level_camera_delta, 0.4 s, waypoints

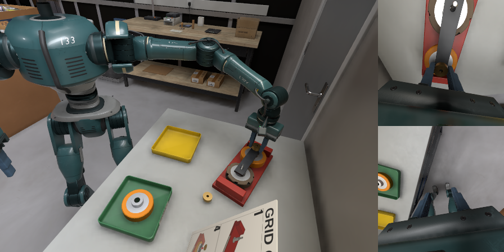R -436 377 283, -1 100 -1, -97 -1 -25, 51. L 274 491 519, 0 100 1, -75 -1 66, 30. Base. Camera 583, 3 61 79, 100 -4 0

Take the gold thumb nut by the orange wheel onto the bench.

R500500500 L500500500500397498470 B500500500
